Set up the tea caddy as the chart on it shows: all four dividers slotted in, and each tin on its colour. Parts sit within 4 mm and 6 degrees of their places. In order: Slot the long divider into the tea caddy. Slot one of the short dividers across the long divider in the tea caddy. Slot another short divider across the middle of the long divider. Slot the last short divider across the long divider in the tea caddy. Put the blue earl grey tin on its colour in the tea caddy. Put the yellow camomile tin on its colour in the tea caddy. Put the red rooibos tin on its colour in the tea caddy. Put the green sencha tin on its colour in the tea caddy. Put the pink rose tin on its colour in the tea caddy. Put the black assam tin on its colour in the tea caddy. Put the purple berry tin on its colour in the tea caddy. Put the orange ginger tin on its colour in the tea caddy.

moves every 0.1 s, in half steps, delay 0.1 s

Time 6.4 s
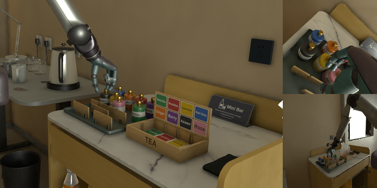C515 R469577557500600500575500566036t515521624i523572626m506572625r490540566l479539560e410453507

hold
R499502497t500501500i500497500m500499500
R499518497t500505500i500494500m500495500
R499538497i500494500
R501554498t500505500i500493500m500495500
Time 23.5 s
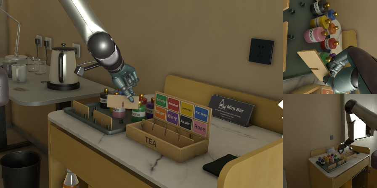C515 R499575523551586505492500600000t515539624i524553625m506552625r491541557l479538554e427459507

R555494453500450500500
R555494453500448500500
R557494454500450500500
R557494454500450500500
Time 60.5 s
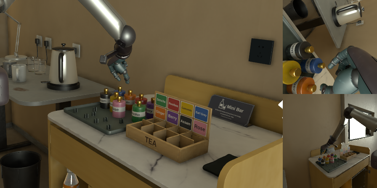C515 R485573584537587533433499575024t515520624i515574625m506544574r490540566l479539560e435467509

R482512546501500498500
hold
hold
hold
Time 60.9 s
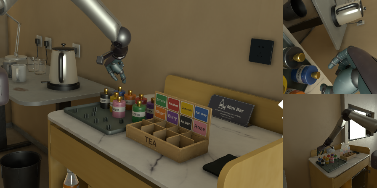C515 R482575592537587533434500575024t515520624i515574625m506544574r490540566l479539560e432471513

hold
hold
hold
R501498496
R502498494
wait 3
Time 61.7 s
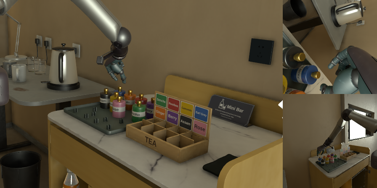C515 R482575592537587533433500575024t515520624i515574625m506544574r490540566l479539560e432471513

hold
R499512497t500505500i500495500
R499528497
R501540498i500495500
R501540498t500503500i500495500
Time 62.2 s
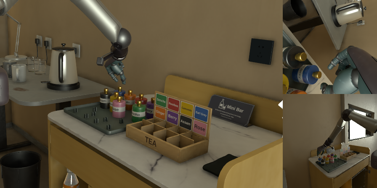C515 R482578592537587533434500575018t515524624i515570625m506543574r490540566l479539560e433473514

R501532498t500503500i500495500
R499524497t500503500i500495500
Rt500503500i500495500
R499506497t500503500i500495500
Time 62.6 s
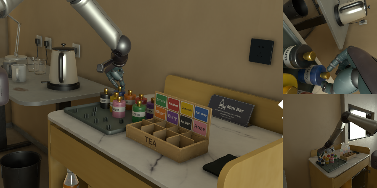C515 R482583592537587533433500575013t515527624i515565626m506543574r490540566l479539560e435476515

Rt500504500i500494500
Rt500504500i501494500
Rt500501500i500499499
Rt500504499i501494498r500500499
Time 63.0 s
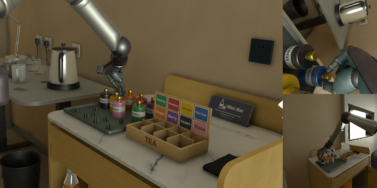C515 R482584592537587533433500575007t515530624i516560626m506543574r490540566l479539560e435476515

Rt501510497i502489496m500500497r500500497l500500498
Rt501514496i502485495l501500497
Rm500500497r500500497
Rt501514496m500500497r500500497l501501497
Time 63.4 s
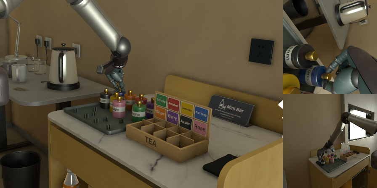C515 R482584592537587533434500575006t515530624i516558625m506544571r490540563l479539557e435476515

Rm500500497l501499498
hold
Rl501499499
hold
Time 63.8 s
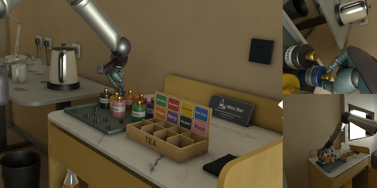C515 R482584592537587533434500575006t515530624i516558625m506544569r490540561l479539555e435476515

Rt502515496
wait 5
R499466497
R501432496
R502392487500502500500
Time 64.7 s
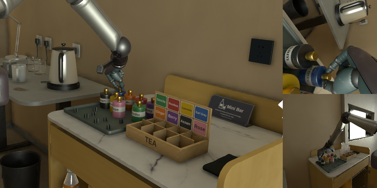C515 R482582592537587533434500575005t515531624i516558625m506544568r490540561l480538555e434474514

R505370474
R510374444500502500500
R520394412500504500500
R528432382
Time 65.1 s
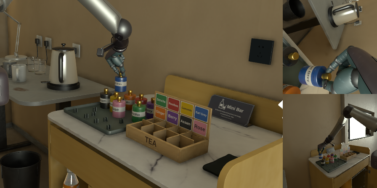C515 R483563587538586533434500575005t515531624i516558625m506544568r490540561l480538555e429461507

R534464362
R533490352500502500500
R535502348
R535508348499504502500
